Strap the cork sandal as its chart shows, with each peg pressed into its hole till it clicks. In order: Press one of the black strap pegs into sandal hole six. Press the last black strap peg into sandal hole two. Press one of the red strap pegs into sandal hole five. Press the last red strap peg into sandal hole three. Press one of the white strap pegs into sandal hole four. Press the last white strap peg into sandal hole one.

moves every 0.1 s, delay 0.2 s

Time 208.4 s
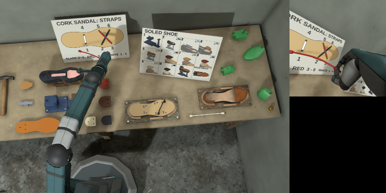C573 R452821395494595531545475586001t518535606i518556608m506545562e421762269

R473492473508508514500
R468493469509507514500
R464495466509506515500t501511495i502489493
R462496463509505515500t502513494i503487491
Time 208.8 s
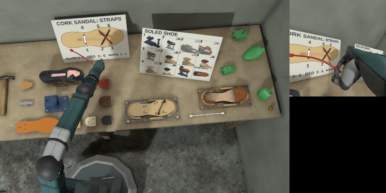C573 R439817383478586545563478574001t518535606i518556608m506545562e416753257

R461497462509503514500t502514493i503485490
R460497463509502514500t502516491i504484488
R459497463509501515500t502518490i504482487
R459497463508500515500t503519489i504482486
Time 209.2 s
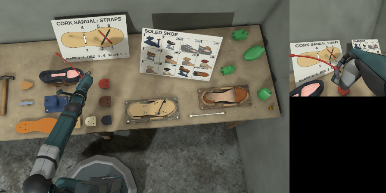C573 R423814367464572559573482566001t518535606i519556608m506545563e410746239

R460497464508499515500
R460498464508499516500
R460498465507498516500
R464498470505497514500
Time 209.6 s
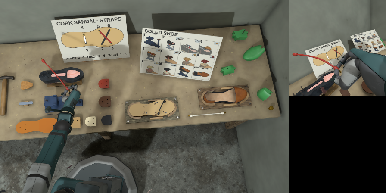C573 R408813353452556567576489563001t518535606i519556608m506545563e406743223

R471498477504497511500
R482499488502498507500
hold
R497500500500499500500t502517491i504483488
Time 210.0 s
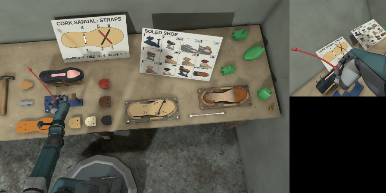C573 R393811339439537570576500565001t518535606i519556608m506545563e406743211

Rt501513494i503486491m500500499
Rt500508496i502490493
Rt500508497i502490494
hold
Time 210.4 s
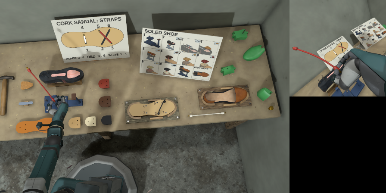C573 R391811339439537570575500566001t518535606i519556608m506545562e406743211

Rm500500501
hold
hold
hold
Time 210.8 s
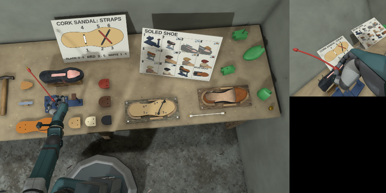C573 R391811339438537570575500566001t518534606i518556608m506545562e406743211

hold
hold
B500500498
B500500491
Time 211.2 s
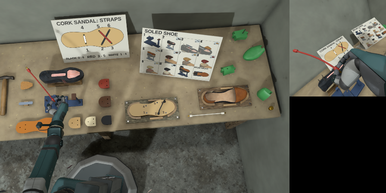C573 R391811339438537570575500566001t518534606i519556608m506545563e406743211

B500500479
B500500466
R501500500 B500500454
B500500445
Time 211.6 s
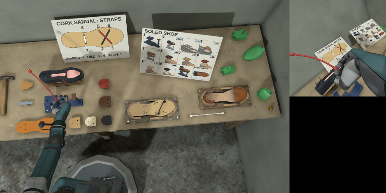C573 R397811340442537572578500563001t518534606i519556608m506545563e406743211

B500500437
B500500431
R501500500500500500500 B500500427
B500500424
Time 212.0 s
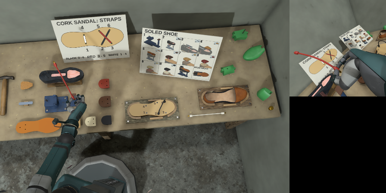C573 R416811342453537580586500550001t518534606i519556608m506545563e405743213

B500500424
B500500427
B500500431
B500500437
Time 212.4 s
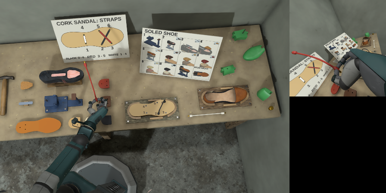C573 R448811339475537590596500527001t518534606i519556608m506545563e405743217

B500500446
R500500500 B500500456
B500500466
R500500501 B500500478
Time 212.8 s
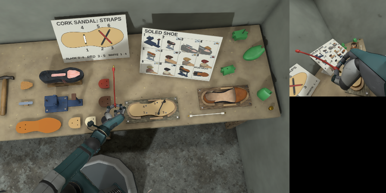C573 R470811332492537593600500509001t518534606i519556608m506545563e406743220

B500500491
R499499500
hold
hold
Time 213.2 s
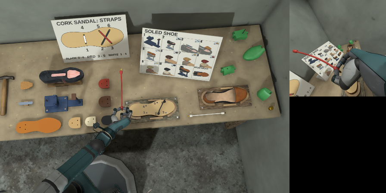C573 R477811329497537593600500503001t518534606i519556608m506545563e406743221

Rt501508497i502490493
hold
hold
hold
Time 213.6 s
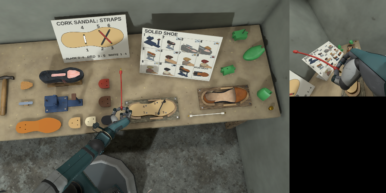C573 R476811329497537593600500503001t518534607i518556608m506545563e406743221

hold
hold
hold
hold
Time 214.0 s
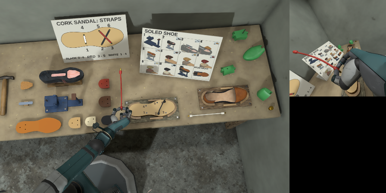C573 R476811329497537593600500503001t518534607i519556608m506545563e406743221

hold
hold
R504512513497498499500
R507524526493496498500
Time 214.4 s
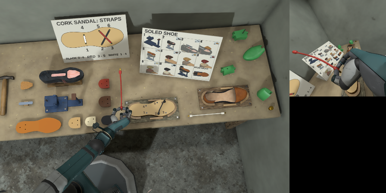C573 R476811329497537593600500503001t518534607i519556608m506545563e406743221

R510532535491495497500
R510534536491494497500t501510496i503488491
R510535537491494497500t501512495i503486490
R511535537491494496500t501514493i503485488
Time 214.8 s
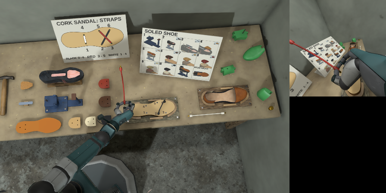C573 R480822340492547588599498510001t518534607i519556608m506545563e415743233

R511535537490494496500t501516492i504483487
R511535537490494496500t502518491i504482486
R510535535489493496500t502518490i504481485
R509534532488493496500
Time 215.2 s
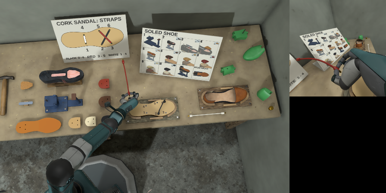C573 R484838357487560579598495520001t518535607i519556608m506545563e427749252

R507529523486492495500
R505524514485491494500
R503518507485491495500
R501515503486491495500
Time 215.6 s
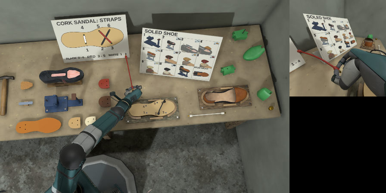C573 R487853368483575564594493532001t518535607i519556608m506545563e435757267

R501514501486490495500t501517492i504482486
R501513500486490496500t501512494i504485489m500500499
R501514500487490497500t500508497i502489492
R501515499489491497500t500507497
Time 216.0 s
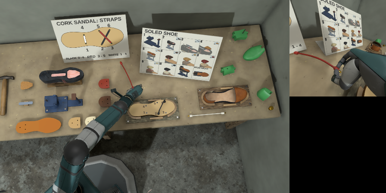C573 R488860369482588543588495547001t518535607i519556608m506545563e438761271

R501518497493495498500
R502518496t502508496i497491493m500500501
R502511497499500500500
hold
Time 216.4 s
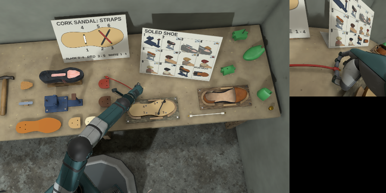C573 R489868368481594529583499556001t516534607i525554607m506545562e440765275

R500500500
Rt504509496
hold
R500500501
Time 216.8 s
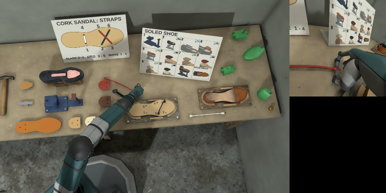C573 R489870367481594528583500556000t516534607i526553606m506545563e441766275

R507500504500501500500
R515499508t505510496i495492495
R521500508500502500500
R523500505500503500500
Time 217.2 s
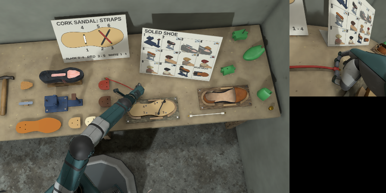C573 R491870368481594528583500555000t516534607i526553606m506545563e441766276

R524500501500504500500t506510495
R525500499501504500500
R524501498500503500500
R520501497500503500500
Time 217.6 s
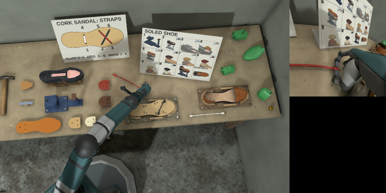C573 R500870370482594528585500552000t517534608i526553607m506545563e445770278

R512501498t505512494i495491494
R505501499
R502501499t505513492i497488492
Rt504515491i502488492
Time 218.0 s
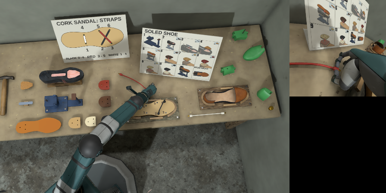C573 R508870370483594529587500549001t518534607i522555607m506545563e449773278

Rt502514493i502489493
Rt500509496i501493496m500500499
Rt500509496
Ri501492495
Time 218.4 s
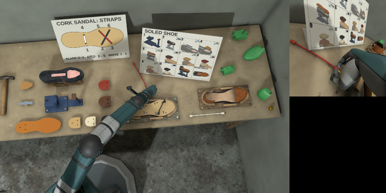C573 R508870369484594529587500549001t521534606i519555607m506545563e449773278

hold
R497501500500499500500
R492501499499497499500
R488501498498496499500t501510496i502491495m500500501
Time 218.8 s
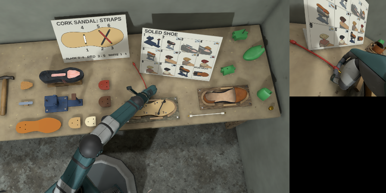C573 R508870369484594529587500549001t521534606i519556607m506545562e449773278

R487501497498496499500t500512494i502489493
R487501497498496499500t500509496i501492495
R486501498498495499500t501511495i501489493
R487501499498495498500t502513494i500487492
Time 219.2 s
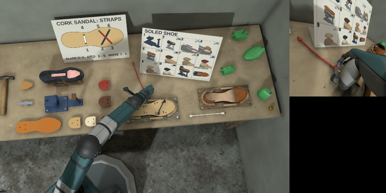C573 R504870368484595526585500553001t520535606i522556608m506545563e447771278

R488501498498496499500t502515492i503486491
R491501499499497499500t502517491i504485490
R495501500t502518490i504483489
Rt502519489i504482488
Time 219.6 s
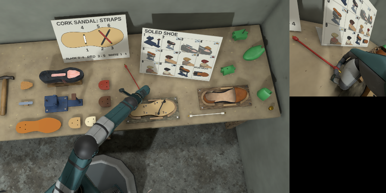C573 R498870367484596522581500559001t520535606i519556608m506545563e445769277

hold
Ri504482487
R500500500
hold
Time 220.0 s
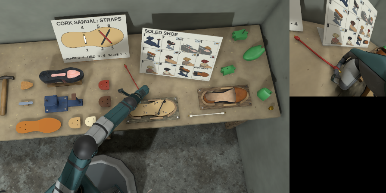C573 R498870367485596522580499559001t520535606i519556608m506545563e444769277

hold
hold
R500501500t501512494i502488493
Rt500502499i500498499
Rt500498500i499502500
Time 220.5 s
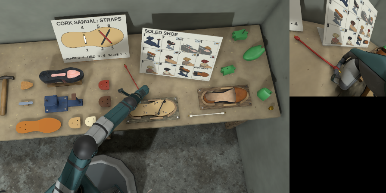C573 R498870367485596522581499559001t520535606i519556608m506545563e444768277

Rt500496500i498504500
Rt500493501i499509500m500499502
R500498501t498492501i498510499m500499505
R499483501t498496500i499506500m500500506
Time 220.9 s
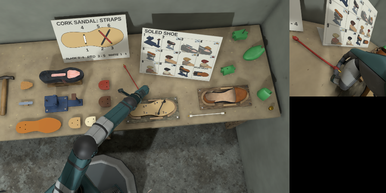C573 R498870367485596522581499559004t520533606i519558608m506545563e444769277

R498469504501501501500t498500499m500500506
R490473516505504503500m500500506
R482485530510506505500m500499505
R478495537513507507500
